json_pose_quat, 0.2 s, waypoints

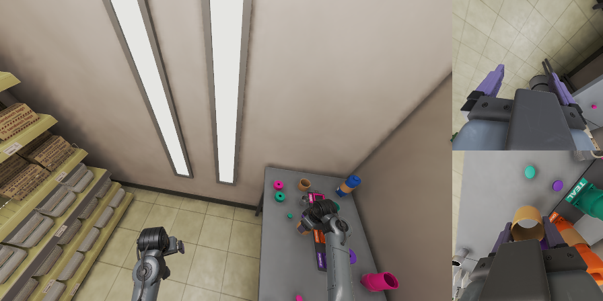R 398 -467 938, 0 0 -100, 27 -96 0, 62. L 432 167 1009, 0 0 -100, 0 -100 0, 94. Base. Head -15 48. Camera 236 -20 1798, 64 -17 -75, -25 -97 0
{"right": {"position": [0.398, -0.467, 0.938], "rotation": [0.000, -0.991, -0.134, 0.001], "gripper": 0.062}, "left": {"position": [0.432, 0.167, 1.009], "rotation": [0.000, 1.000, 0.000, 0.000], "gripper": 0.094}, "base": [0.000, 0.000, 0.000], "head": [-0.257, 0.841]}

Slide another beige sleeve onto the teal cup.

{"right": {"position": [0.407, -0.502, 0.974], "rotation": [0.001, -0.994, -0.108, 0.000], "gripper": 0.054}}
